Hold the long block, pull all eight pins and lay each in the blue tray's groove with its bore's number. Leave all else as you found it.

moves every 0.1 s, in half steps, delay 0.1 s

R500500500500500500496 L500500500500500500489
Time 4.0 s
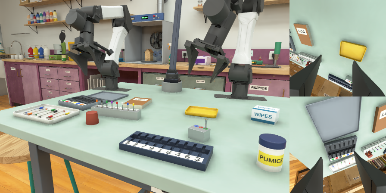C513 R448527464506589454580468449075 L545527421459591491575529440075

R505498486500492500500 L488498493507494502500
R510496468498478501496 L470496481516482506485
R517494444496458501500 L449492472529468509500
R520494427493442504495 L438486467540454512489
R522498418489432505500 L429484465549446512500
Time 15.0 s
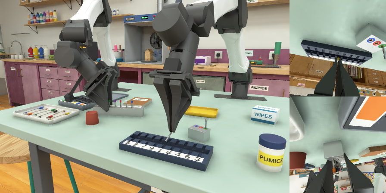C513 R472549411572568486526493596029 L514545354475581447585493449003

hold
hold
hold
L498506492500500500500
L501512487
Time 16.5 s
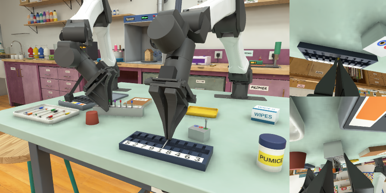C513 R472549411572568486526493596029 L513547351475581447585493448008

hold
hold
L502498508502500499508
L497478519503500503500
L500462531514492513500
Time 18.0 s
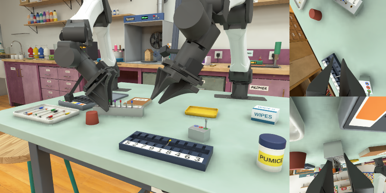C513 R472549411572568486526493596029 L506534378448585492584553516020

L474494569564464515500
L473498571565464512500
L469502572567466510500
L465508573567466505500
L461518572568468501500
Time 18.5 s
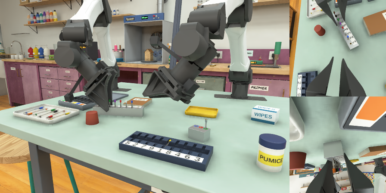C513 R472549411572568486526493596029 L500535394439577519567538564020

L461526566559474497500
L461528556543482497500
L465532540524490498500
L472536526512494497500
L481534515
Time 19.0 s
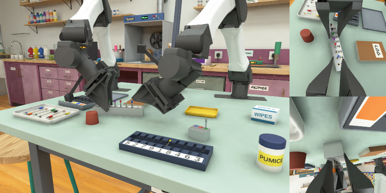C513 R472549411572568486526493596029 L491540407435568534555511583020

L487524507
L493516504500500500500
hold
hold
hold
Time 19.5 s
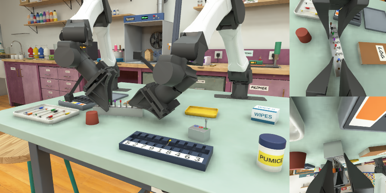C513 R472549411572568486526493596029 L489544408435568534555511583020

L499506502501500498479
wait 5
L490482501500502508500
L484458500500504515500
L482438501499504519500
L480420501500506523500
L478404502
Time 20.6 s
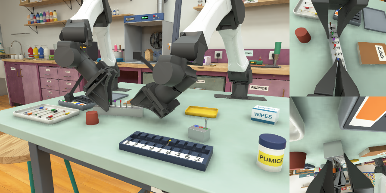C513 R472549411572568486526493596029 L489543408435568534555510583003

L478392504
L482388501498504523500
L484392502495504520500
L489414490486510518500
L499450482476516510500
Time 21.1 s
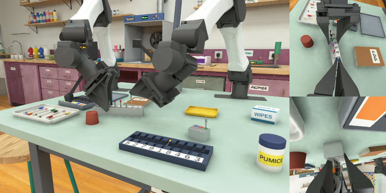C513 R472549411572568486526493596029 L488535407434567534555511583004

L509476473460522504500
L518490456446526498500
L523500445436530494500
L526506442435532490500
L528512441434534486500
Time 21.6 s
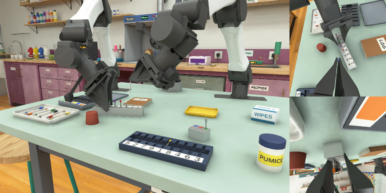C513 R472549411572568486526493596029 L490525399436575520567540562003

L526514440436536484500
L521514445437538481500
L518516448439540479500
L522522443442540474500
L522526441443540471500
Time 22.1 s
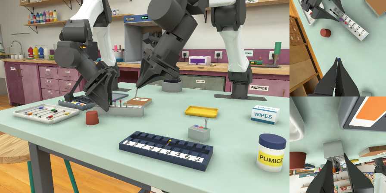C513 R472549411572568486526493596029 L495528387449586495585551514003

L520532441444540469500
L520534441446540466500
L516540436449542462500
L512542435451540461500
L507542440458534463500
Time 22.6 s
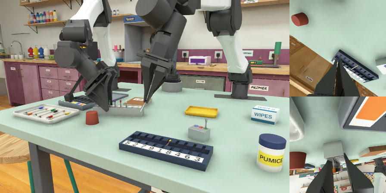C513 R472549411572568486526493596029 L501535373466589469591523466003

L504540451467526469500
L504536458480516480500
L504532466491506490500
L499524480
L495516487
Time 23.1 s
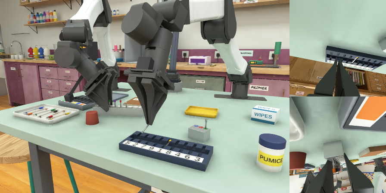C513 R472549411572568486526493596029 L503544361478586454585494448003

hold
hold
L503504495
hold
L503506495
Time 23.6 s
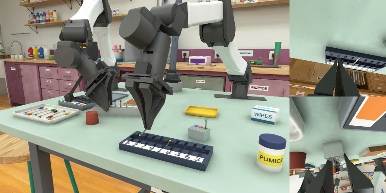C513 R472549411572568486526493596029 L502546360478586454585494448003

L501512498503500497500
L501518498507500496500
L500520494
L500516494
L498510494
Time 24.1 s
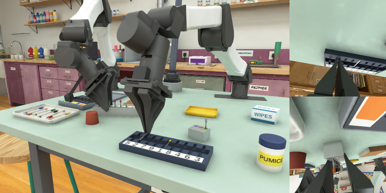C513 R472549411572568486526493596029 L502548360479587456585494448003

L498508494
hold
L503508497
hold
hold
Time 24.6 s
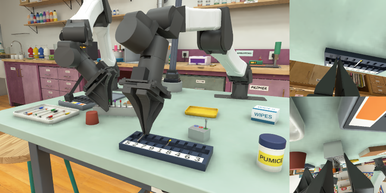C513 R472549411572568486526493596029 L501548359479587456585494448003

L504502499
L504496499501500502500
L503496497
L504500499
hold
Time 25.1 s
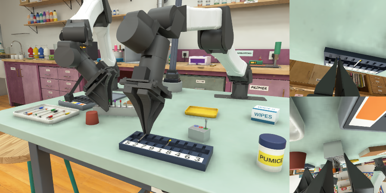C513 R472549411572568486526493596029 L501547358478587456585495448003

hold
L499496504
L494496508
L497496505
hold
L497494503499502502500
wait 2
L495496503500500500510
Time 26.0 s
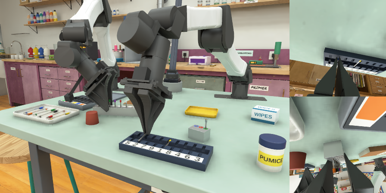C513 R472549411572568486526493596029 L501547359478587456585495448003

L497494503500500500509
L496494501
hold
L497496503500500500508
L498484509501498504500
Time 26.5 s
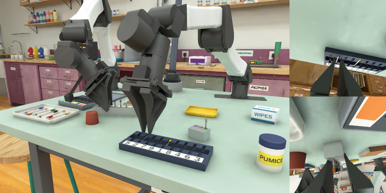C513 R472549411572568486526493596029 L501547359478587456585495448012

L502470516506494509500
L506458531520480522500
L506450546536466534500
L506452554546456542500
L498458556550452541500
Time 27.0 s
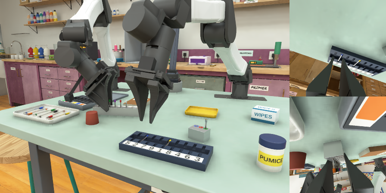C513 R472549411572568486526493596029 L501541365472589464590511458020

L493466562553452538500
L487472563557452535500
L488480565559454530500
L484484564560454526500
L480488567561456521500
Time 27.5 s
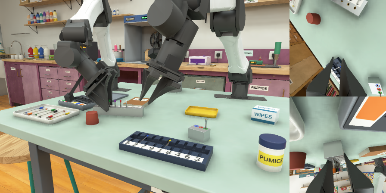C513 R472549411572568486526493596029 L499535379455589490589546507020

L477490570563456519500
L478494568564456515500
L476500566567458512500
L470508570568462507500
L467516571567464505500
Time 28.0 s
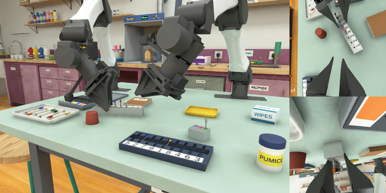C513 R472549411572568486526493596029 L494534394443581516571538560020

L465528565554472501500
L466536554539480498500
L470532535520490499500
L474528521508496500500
L480526511
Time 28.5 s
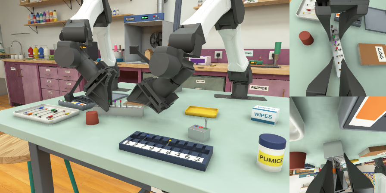C513 R472549411572568486526493596029 L487541407437571533555511583020

L487522507
L495518505501500498500
hold
hold
hold
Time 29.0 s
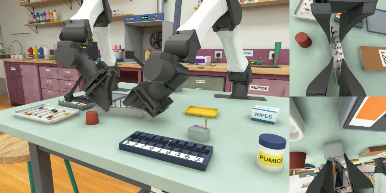C513 R472549411572568486526493596029 L484543408437570533555511583020

L499508502500500500479
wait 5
L490482501500500506500
L484458500499502513500
L480436501499504519500
L478416502498506523500
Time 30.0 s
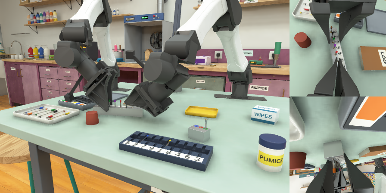C513 R472549411572568486526493596029 L484543409436570533555511583003

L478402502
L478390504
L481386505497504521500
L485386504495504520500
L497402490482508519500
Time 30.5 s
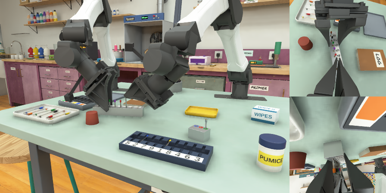C513 R472549411572568486526493596029 L484537409437570533555510583004

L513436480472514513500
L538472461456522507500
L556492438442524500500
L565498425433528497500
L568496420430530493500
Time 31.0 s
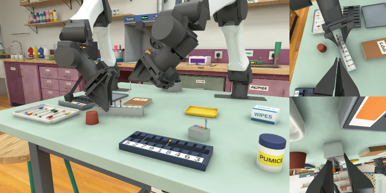C513 R472549411572568486526493596029 L490525399435573519564540566003

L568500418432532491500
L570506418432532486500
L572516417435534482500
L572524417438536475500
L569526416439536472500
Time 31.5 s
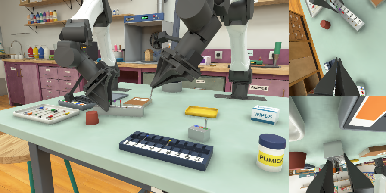C513 R472549411572568486526493596029 L506528381444583492581556518003

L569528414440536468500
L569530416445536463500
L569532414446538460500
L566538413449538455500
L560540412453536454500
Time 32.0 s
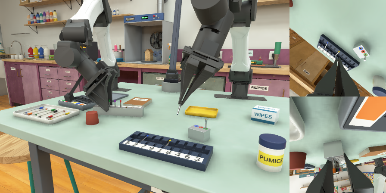C513 R472549411572568486526493596029 L522534362462586467591529470003

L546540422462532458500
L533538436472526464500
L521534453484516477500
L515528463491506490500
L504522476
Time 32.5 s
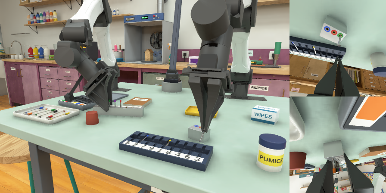C513 R472549411572568486526493596029 L531542348477585453586495449003

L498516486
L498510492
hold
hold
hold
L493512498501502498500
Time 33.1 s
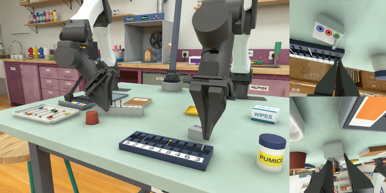C513 R472549411572568486526493596029 L531545345478585452585493448003

L487520499505502495500
L491522496
L490516494
L493510496
L493506496
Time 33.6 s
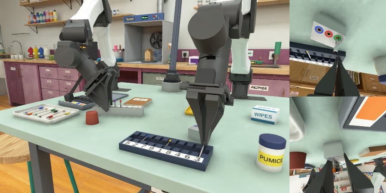C513 R472549411572568486526493596029 L529548344479586454585493448003

hold
hold
hold
L496506501501502498510
L496508501501502498509
hold
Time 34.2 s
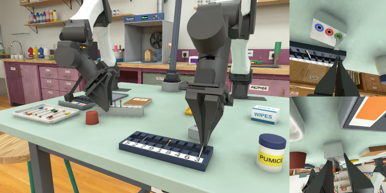C513 R472549411572568486526493596029 L529548344479586454585493447012

hold
L496496507500500500508
L495480514501498504500
L491462529510490514500
L485444547524476529500
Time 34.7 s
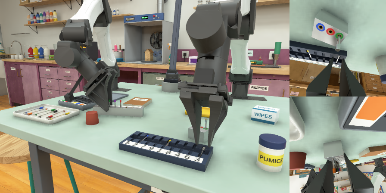C513 R472549411572568486526493596029 L528547344478586454585494448020

L471440563535468540500
L462448570542462543500
L453458574546462542500
L446464580551462538500
L447470582554462532500
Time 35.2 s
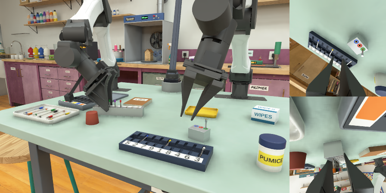C513 R472549411572568486526493596029 L521538359463589473591530473020

L445480584556462527500
L441486585557464522500
L442488587561464519500
L440492586564464515500
L441498583565464510500
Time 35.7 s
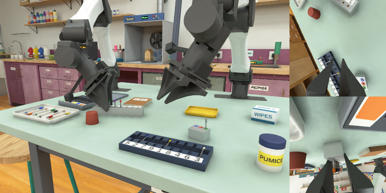C513 R472549411572568486526493596029 L509534378449586499584551520020

L439504582564464506500
L437512584565466502500
L433518585565468498500
L429518584565470496500
L431524576554476494500
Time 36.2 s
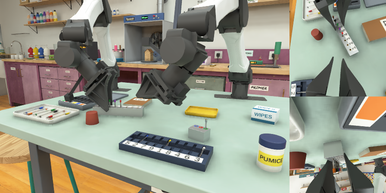C513 R472549411572568486526493596029 L494536397442577527570530565020

L441532561534486495500
L455536543515494496500
L468536527505498497500
L479530516
L486522508
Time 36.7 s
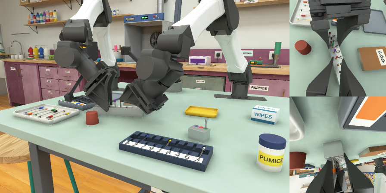C513 R472549411572568486526493596029 L481542409440570538562511577020

hold
hold
L498508501
hold
hold
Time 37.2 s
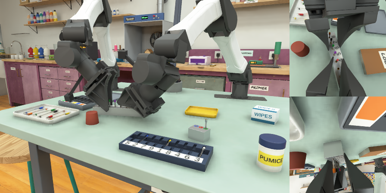C513 R472549411572568486526493596029 L480544410440570538562510578020

L499504496500498500500
L504504491500498500479
hold
hold
hold
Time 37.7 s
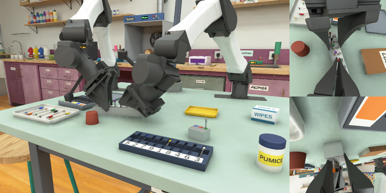C513 R472549411572568486526493596029 L480544409440570538562511578004

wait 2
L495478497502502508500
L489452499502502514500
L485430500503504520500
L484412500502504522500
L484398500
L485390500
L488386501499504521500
